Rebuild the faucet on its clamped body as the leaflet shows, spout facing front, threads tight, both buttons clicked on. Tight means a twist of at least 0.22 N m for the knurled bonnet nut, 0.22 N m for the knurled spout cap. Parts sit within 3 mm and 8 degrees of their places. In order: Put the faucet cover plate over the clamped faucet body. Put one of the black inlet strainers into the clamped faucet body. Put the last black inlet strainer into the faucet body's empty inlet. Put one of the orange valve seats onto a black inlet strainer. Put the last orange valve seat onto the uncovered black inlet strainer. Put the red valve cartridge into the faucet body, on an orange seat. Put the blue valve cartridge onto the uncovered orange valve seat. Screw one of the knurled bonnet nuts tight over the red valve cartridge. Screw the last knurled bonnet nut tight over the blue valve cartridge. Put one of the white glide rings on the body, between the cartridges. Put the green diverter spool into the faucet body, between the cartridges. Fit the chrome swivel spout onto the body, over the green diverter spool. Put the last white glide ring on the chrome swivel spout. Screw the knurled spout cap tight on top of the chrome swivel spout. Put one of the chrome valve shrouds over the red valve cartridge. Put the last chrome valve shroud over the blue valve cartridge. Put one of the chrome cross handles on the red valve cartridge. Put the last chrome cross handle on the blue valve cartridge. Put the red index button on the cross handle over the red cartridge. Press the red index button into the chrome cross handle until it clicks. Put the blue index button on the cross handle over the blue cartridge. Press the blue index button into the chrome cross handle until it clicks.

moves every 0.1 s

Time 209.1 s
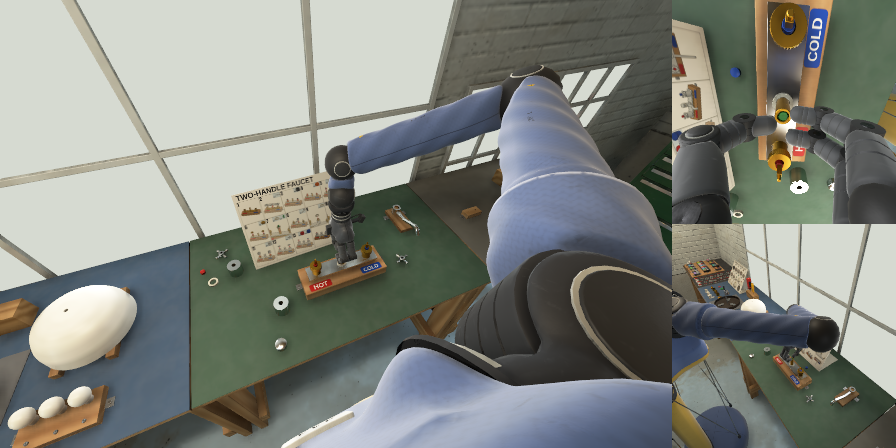C546 R503683388501600498538498407015t500479659i515517661m485515659e600552390

Rt500499500
hold
hold
hold
R503490504500503500500t500493500i500507499m500508500
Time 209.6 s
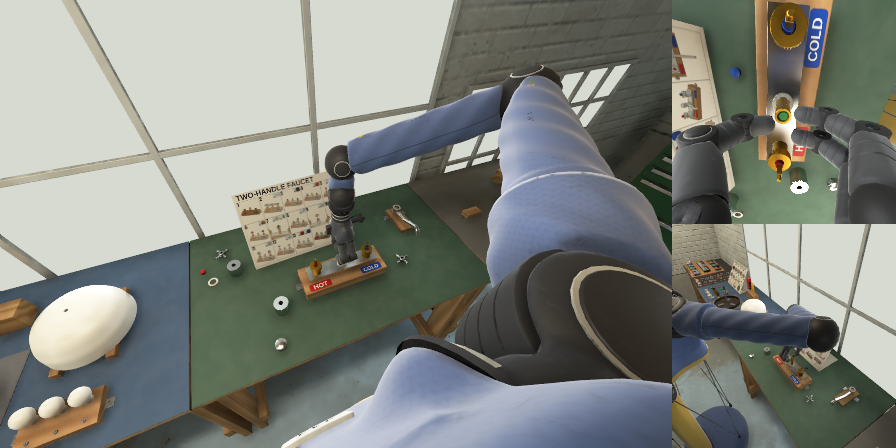C546 R503683388501600498538498407020t500478659i515521661m485520660e600552390

R508483511500507500500t500488501i500512499m500513500
R518483525500514500500i500510500e522493489
R527488539500521499500e524496488
R534493548500525499500e527502486
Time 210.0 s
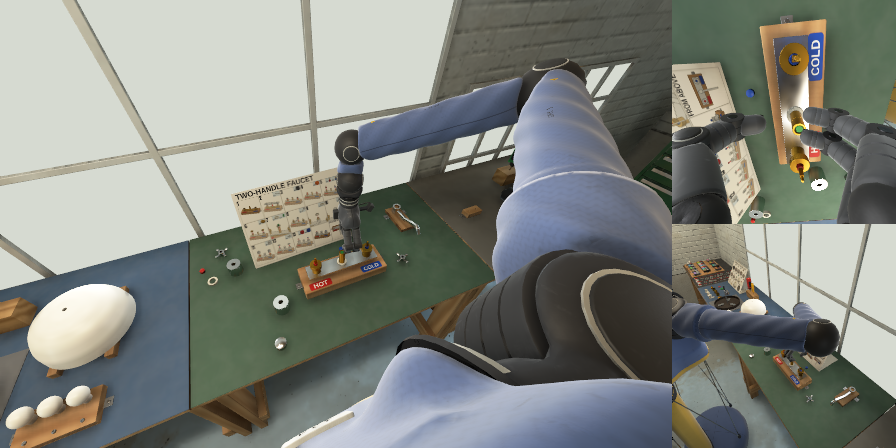C546 R510676399500600498518498402043t500467660i515532660m485532660e609549386

R535497551501526499500t500499499e523501488
R536501551501527499500t500500499e518503490
R536500551501528499500e514502492
R537502550501528499500e510504494
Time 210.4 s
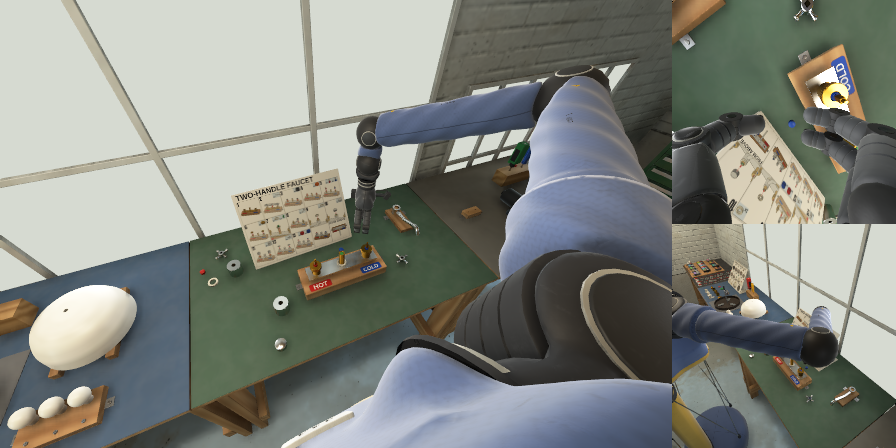C546 R526677422500600497476497403044t500466659i515532660m485533660e616550381

R537503550501527499500
R538506549502527499500
R539509548502527499500
R540512546502527499500e498508502
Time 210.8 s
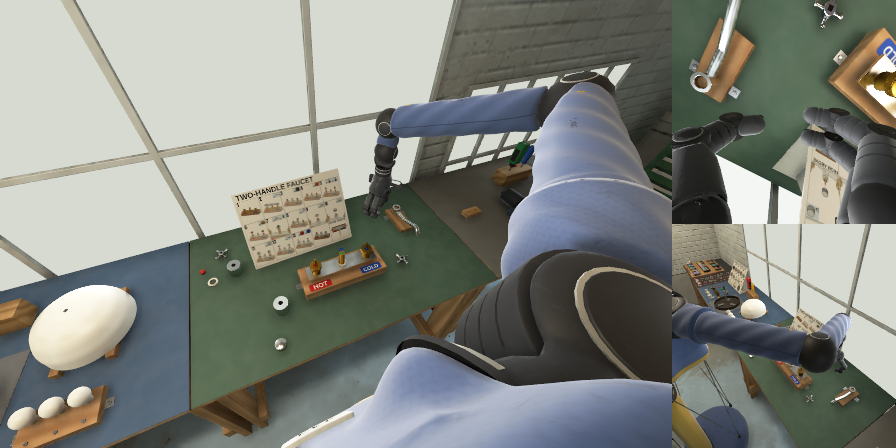C546 R543681444500600498439498421044t500466659i515532660m485533660e619553379

R540515545502527499500e493507505
R539516543502525500500e491508506
R537517539502523500500
R530517532502519499500
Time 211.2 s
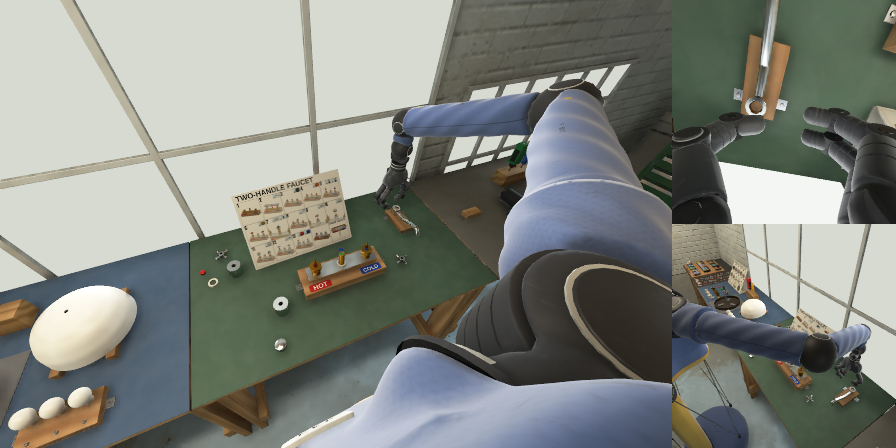C546 R560689463499600498414499450044t500466659i515532660m485533660e616556381

R522517524502515499500
R512515513502509500500
R505512504
R501505500501501499500
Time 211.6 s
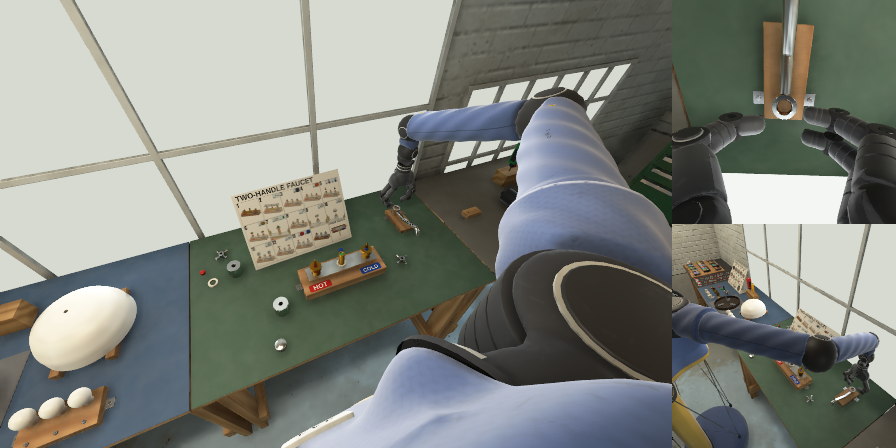C546 R567696471499600500407499463044t500466659i515532660m485533660e613560383

hold
hold
hold
hold
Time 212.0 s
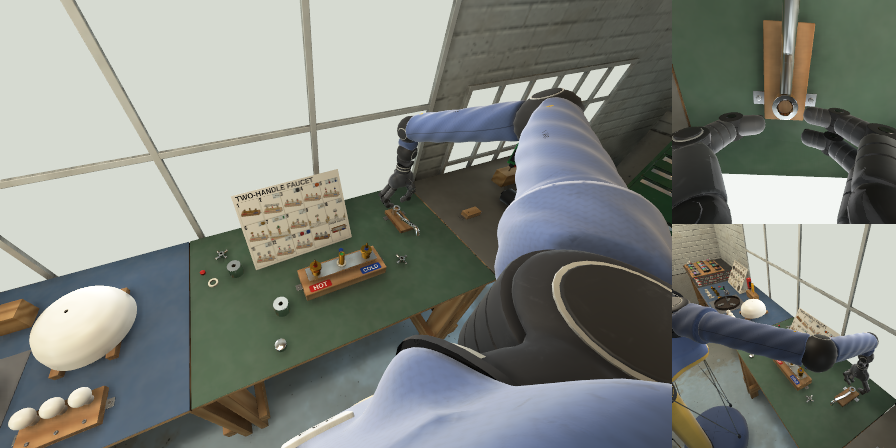C546 R567697471500600500407500464044t500466659i515532660m485533660e612561383

R500504494500499500500
R501509490
R501513492
R500514496
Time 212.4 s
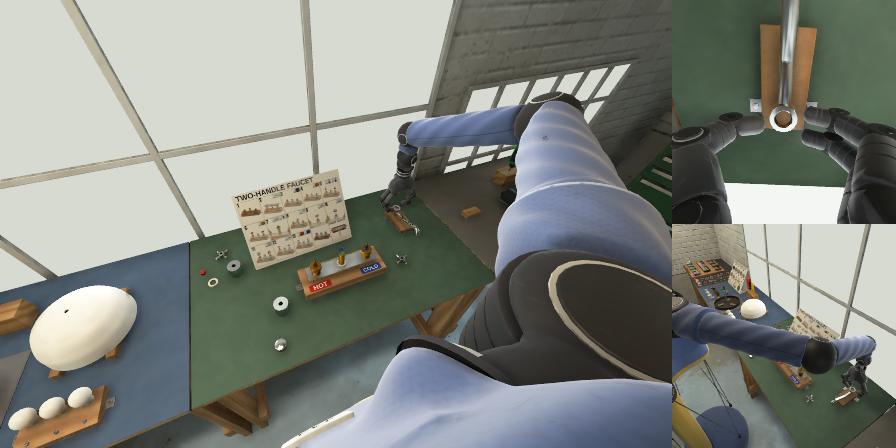C546 R568702469500600500407500463044t500466659i515532660m485533660e613562383

R499513498
R500510498
hold
R500499498
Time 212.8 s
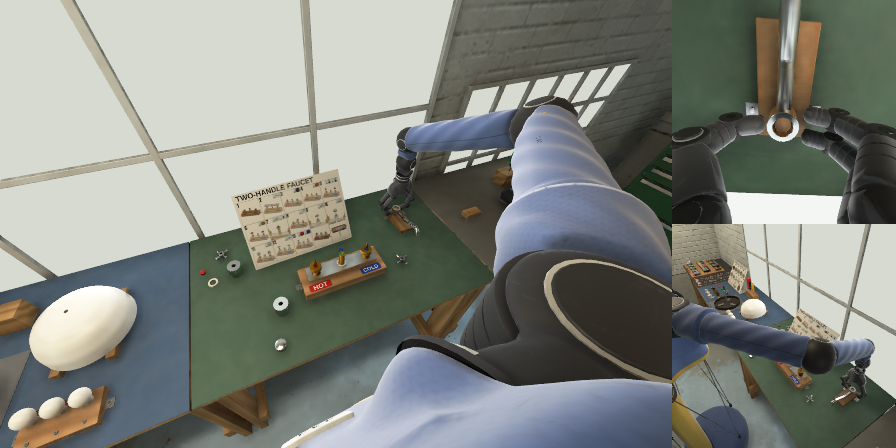C546 R568706468500600500407500463044t500466659i515532660m485533660e612564383

hold
hold
Rt500506500i500496500m500496500
Ri500495500m500495500
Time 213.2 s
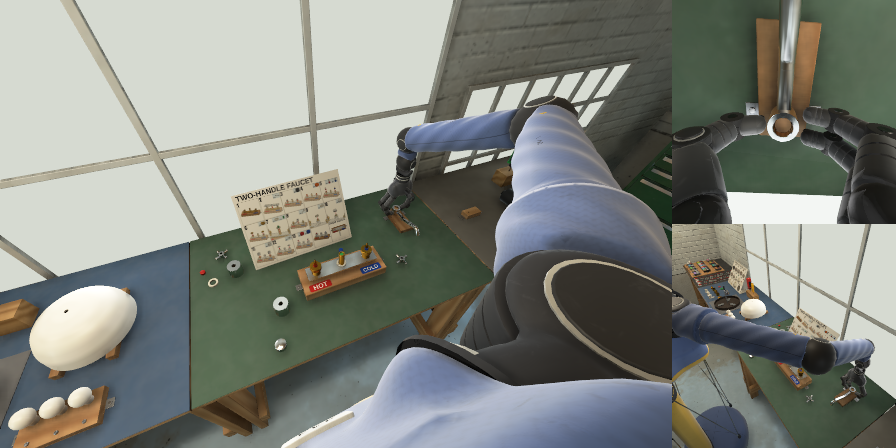C546 R568706468500600500407500463039t500469659i515530660m485531660e612564383

Rt500505500i500495500m500495500
Rt500501500i500495500m500495500
Rt500498500i500495500m500495500
Ri500495500m500495500
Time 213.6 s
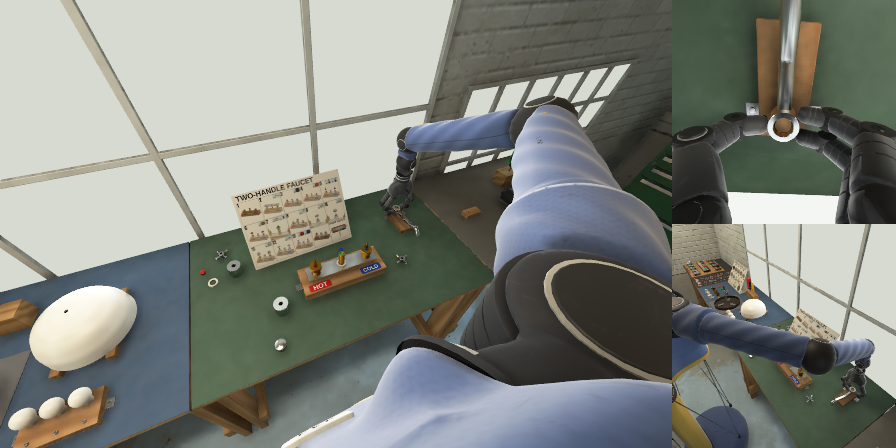C546 R568706468500600500407500463032t500470659i515524660m485525660e612564383

Ri500495500m500495500
Ri500495500m500495500
Ri500499500m500495500
Ri500501500m500495501
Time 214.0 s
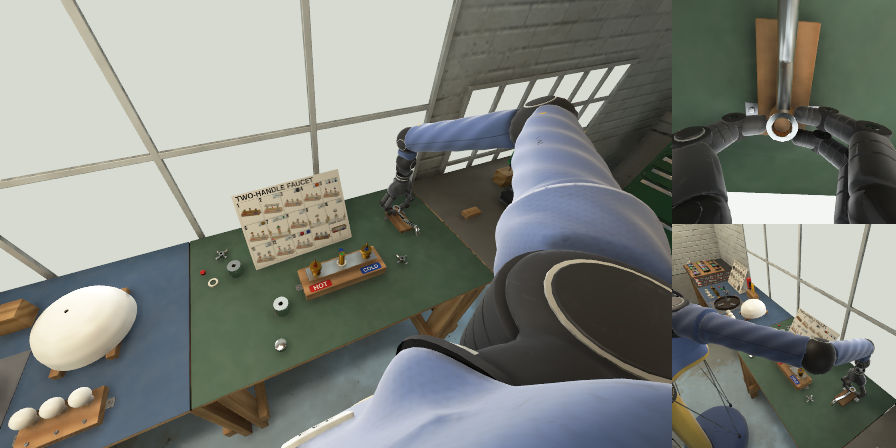C546 R568706468500600500407500463029t500469659i515521661m485519660e612564383

Rm500499500
Rt500509497i500494497m500496497
Rt500515494i500489495m500492495
Ri500489495m500491495
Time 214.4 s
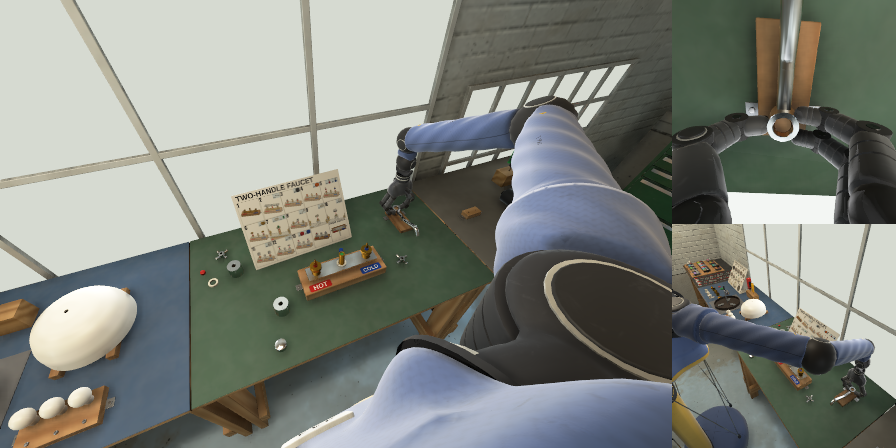C546 R568706468500600500407500463025t500472658i515521660m485519660e612564383

R500496499t500512495i500488495m500489495
R500487498e498496501
R499476498t500513495i500487494m500488494e501490499
R495465494t500514494i500486493m500487493
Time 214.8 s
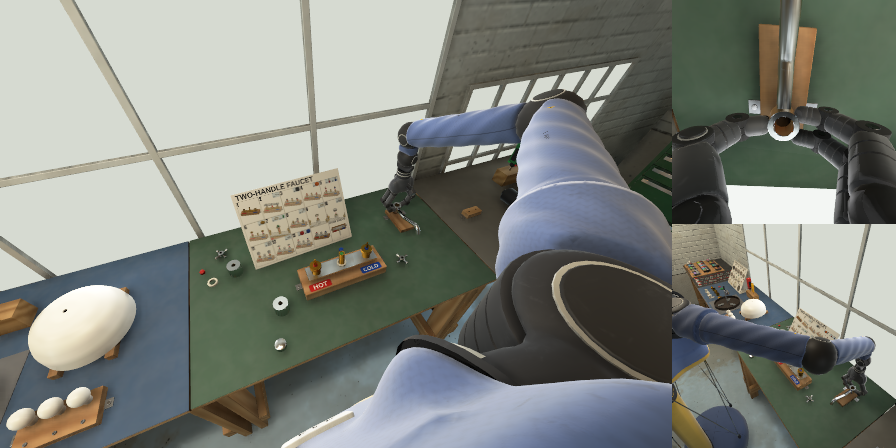C546 R568699468500600500407500463025t500473658i515521661m485520661e613561382

R488459488t500516493i500484492m500485492
R476461476500500500500t500516492
R466466466
R459471460e504492498
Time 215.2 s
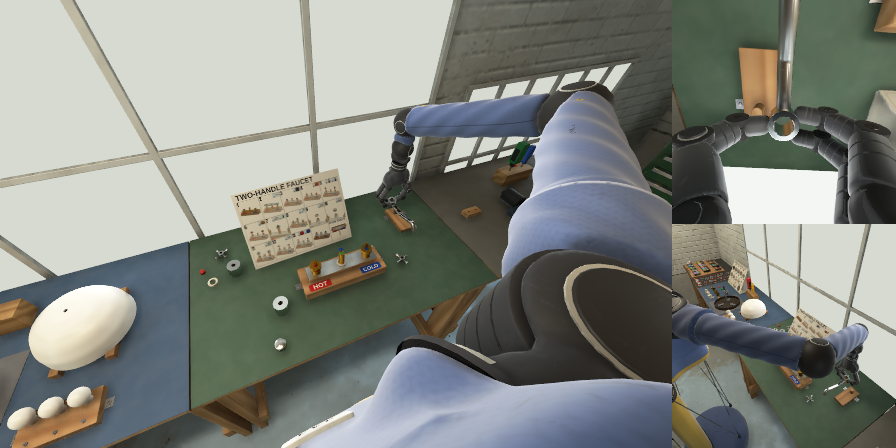C546 R556684457500600501407501463025t500473658i515521661m485519660e620556378

R457474458e498492500
R456477456498499500500e495495502
R457480455e494495504
R457483454497500500500
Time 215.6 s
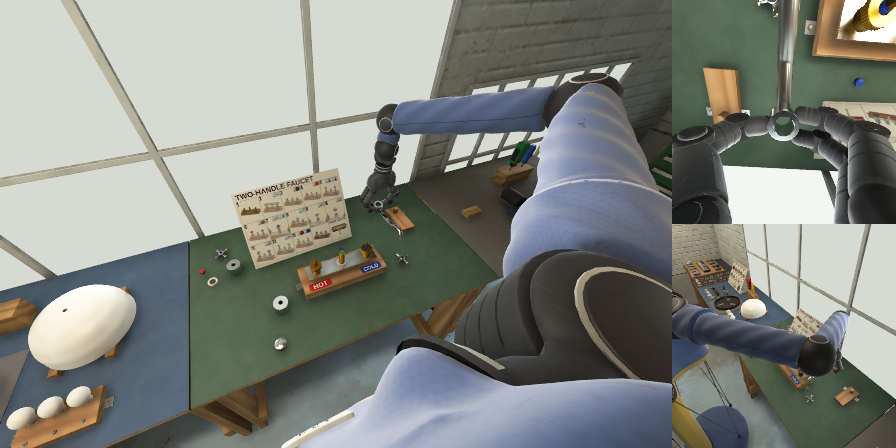C546 R538675438500600501407501462025t500473658i515521661m485520660e621552378

R456486453
R456491452497500500500
R456493452496500501500e482498511
R457495451496500501500e479498512
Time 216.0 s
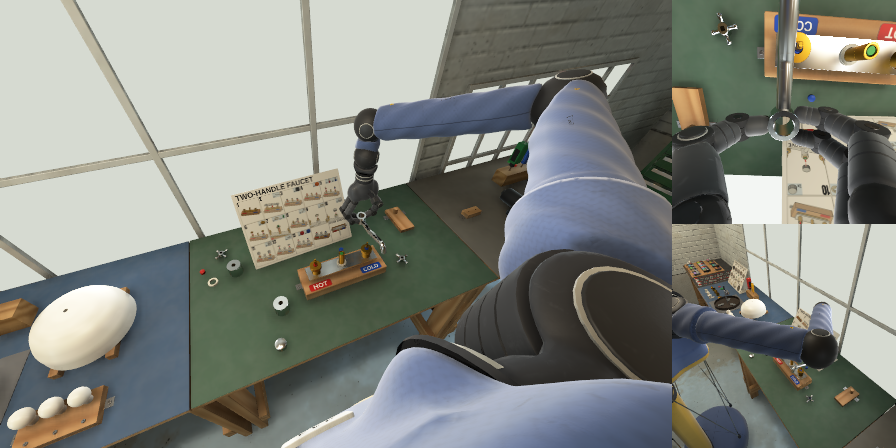C546 R519672418500600498407499463025t500473658i515521661m485520660e616552381

R457497451496500500500e477501514
R458499452496500500500e474501515
R461500456496500501500e475501513
R467502462
